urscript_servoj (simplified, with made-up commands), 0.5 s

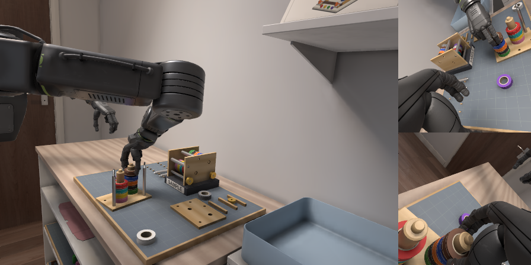R joints 86 38 -108 107 105 -39 -41, 422 -32 103, 0 1 -100, -12 99 1, 37, tips 13 13 104, 20 63 105, 6 63 105, -9 35 47, -18 35 43. L joints 80 75 -87 122 93 -49 -15, 440 217 190, 0 0 -100, -53 85 0, 53, tips 12 -6 104, 20 -72 105, 6 -72 105, -8 -34 56, -18 -33 50. Torso joints 729. Base. Camera 19 -768 401, 67 71 -20, 73 -68 6
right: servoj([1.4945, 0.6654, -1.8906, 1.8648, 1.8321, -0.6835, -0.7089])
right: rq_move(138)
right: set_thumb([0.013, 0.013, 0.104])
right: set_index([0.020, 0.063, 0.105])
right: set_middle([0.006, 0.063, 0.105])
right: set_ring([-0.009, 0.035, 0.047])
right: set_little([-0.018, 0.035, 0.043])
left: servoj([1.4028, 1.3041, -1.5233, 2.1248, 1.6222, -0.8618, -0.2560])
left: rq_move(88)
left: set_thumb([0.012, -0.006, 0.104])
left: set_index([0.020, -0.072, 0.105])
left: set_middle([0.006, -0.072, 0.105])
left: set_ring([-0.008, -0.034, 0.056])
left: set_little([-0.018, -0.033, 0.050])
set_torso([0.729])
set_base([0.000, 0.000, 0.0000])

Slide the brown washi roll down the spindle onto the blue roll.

right: servoj([1.4933, 0.6608, -1.9015, 1.8603, 1.8308, -0.6721, -0.7127])
right: rq_move(122)
right: set_thumb([0.013, 0.011, 0.105])
right: set_index([0.020, 0.067, 0.106])
right: set_middle([0.006, 0.066, 0.105])
right: set_ring([-0.008, 0.035, 0.047])
left: servoj([1.4036, 1.3041, -1.5227, 2.1247, 1.6231, -0.8629, -0.2560])
left: rq_move(89)
left: set_thumb([0.013, -0.006, 0.104])
left: set_little([-0.018, -0.033, 0.049])
